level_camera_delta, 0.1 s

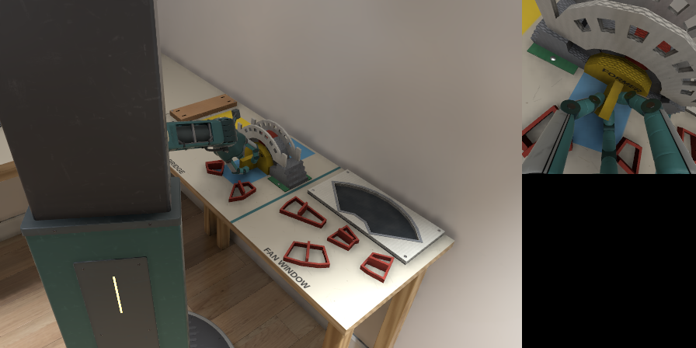R 2 728 1035, 46 80 39, 64 0 -77, 19, tips 0 -16 156, 17 10 154, -16 9 153. Base. Camera 759, 4 60 80, 100 -6 0

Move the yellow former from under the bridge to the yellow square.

R486501488500500500485t500530483i483490491m516491492 B500500500
